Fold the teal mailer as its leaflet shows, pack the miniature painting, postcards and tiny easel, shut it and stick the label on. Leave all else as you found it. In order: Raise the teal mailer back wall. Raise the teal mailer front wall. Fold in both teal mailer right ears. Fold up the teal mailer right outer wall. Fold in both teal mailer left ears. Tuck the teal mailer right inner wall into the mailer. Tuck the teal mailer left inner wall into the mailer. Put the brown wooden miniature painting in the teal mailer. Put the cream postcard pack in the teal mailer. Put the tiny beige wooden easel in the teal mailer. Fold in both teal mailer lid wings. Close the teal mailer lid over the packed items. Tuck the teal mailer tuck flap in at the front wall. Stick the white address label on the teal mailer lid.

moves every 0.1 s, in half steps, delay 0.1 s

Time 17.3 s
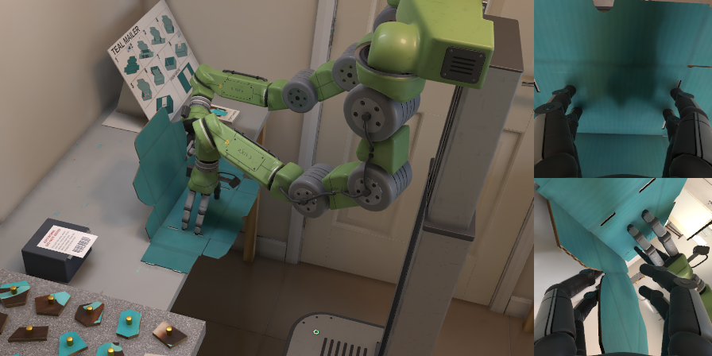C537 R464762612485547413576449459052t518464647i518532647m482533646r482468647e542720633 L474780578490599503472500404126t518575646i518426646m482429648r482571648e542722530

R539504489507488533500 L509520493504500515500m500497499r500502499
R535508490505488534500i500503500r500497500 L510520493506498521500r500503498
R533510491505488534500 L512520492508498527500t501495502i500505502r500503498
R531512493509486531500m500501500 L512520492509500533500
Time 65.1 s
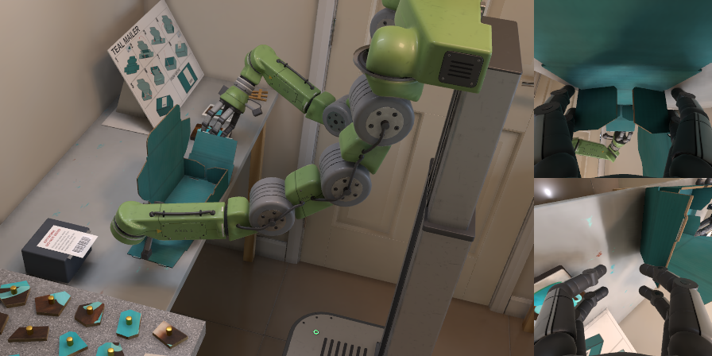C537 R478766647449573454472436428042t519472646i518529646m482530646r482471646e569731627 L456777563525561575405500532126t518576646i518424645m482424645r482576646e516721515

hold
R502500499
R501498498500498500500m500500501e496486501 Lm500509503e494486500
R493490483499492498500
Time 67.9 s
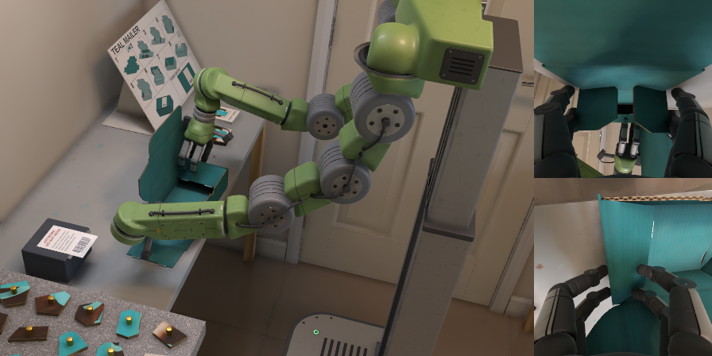C537 R466770613482598492467487406038t519473645i518526645m482521644r482474645e552724612 L456777563526561575405500532126t518576646i518424645m482425645r482576645e515720515

R502520499512500497500t500501501m500502501r500499501
R503516503510500497500t500507499i500491498m500490498r500510498
R504514505508500498500i500490498m500489498 Lm500504502
R504512505506500498500t500506498i500490498m500489498r500510498
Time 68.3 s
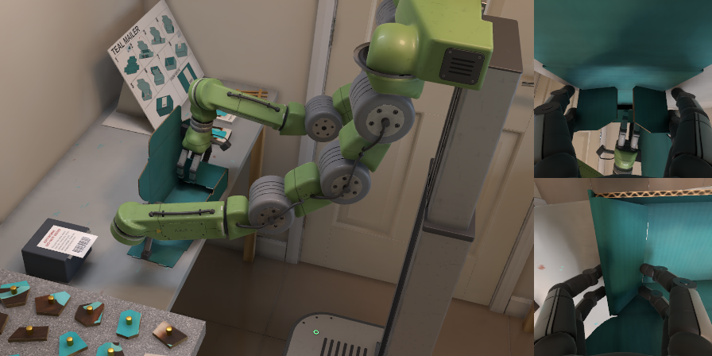C537 R466774613486599502467497406044t519471647i518530647m482529646r482470647e551724610 L456777563525561575405500532126t518576646i518424645m482424645r482576646e516720515

R504510505506500498500t500506499i500490499m500492499r500508499
R504508505506500498500t500506498i500491498m500492498r500509498
R504506505508500498500t500507499i500491498m500492498r500510498
R503506503510500497500t500507499i500491498m500491498r500511498
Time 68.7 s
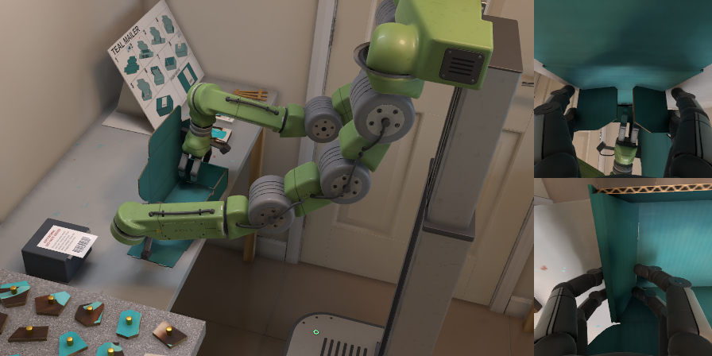C537 R466777614488599506467502406028t519477645i518522646m482519645r482478645e551724610 L456777563525561575405500532126t518576646i518424645m482424646r482576646e515720515

R502506501510500497500t500507499i500491498m500490498r500511498
R502504501508500498500t500507498i500490497m500489497r500512497
R502504501506500498500t500508498i500490497m500489497r500513496 Lr500495502
R502504499501500498500t500509498i500491498m500490497r500514496
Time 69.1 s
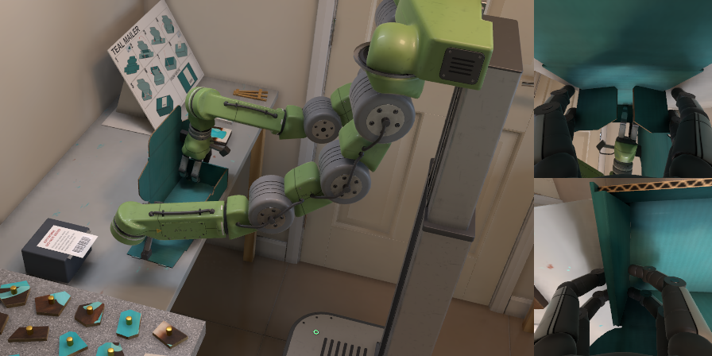C537 R467778615490599514467509406014t519484644i518514644m482512644r482484644e550724609 L456777563525561575405500532126t518576646i518424645m482424646r482576646e515720515

R501504496t500508498i500492498m500490496r500515495
R501504496497500497500t500509498i500493498m500489496r500515495
R501506498t500509497i500492497m500488495r500516494
R502506499497500497500t500510496i500491496r500518493
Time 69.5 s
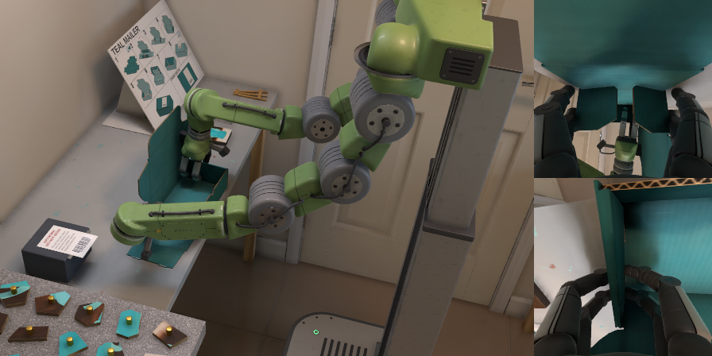C537 R467778616492599514467511406005t518487644i518508643m482508643r482488644e549723609 L456777563525561575405500532126t518576646i518424645m482424645r482576646e515719515

R502506501t500511495i500490495m500486493r500518492 Lm500505502
R503506503501502498500i500489495m500485493r500519492
R503506503503502497500t500512495i500487494m500483492r500520491
Ri500486494m500482491r500521491 Lm500506502
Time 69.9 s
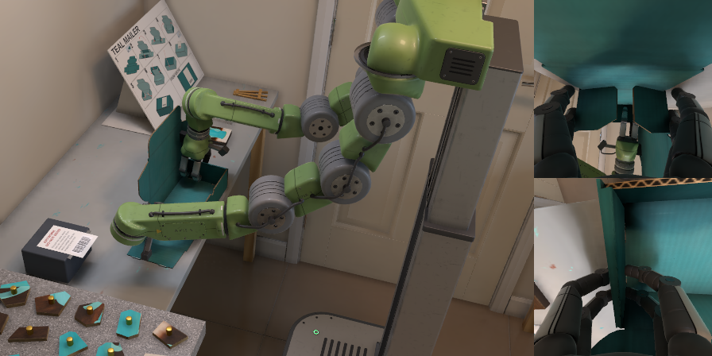C537 R467778616493599515467511406004t518488644i518509643m482508643r482489643e548723609 L456777563525561575405500532126t518576646i518424645m482424645r482576646e515719515

R503506503501500498500t500513494i500485493m500480490r500521490 Lm500506502
R503506503501500498500t500514493i500484492m500479489r500523489 Lm500506502
Ri500482491m500478488r500523488 Lm500505502
Rt500515492i500481490m500477487r500525487 Lm500505502
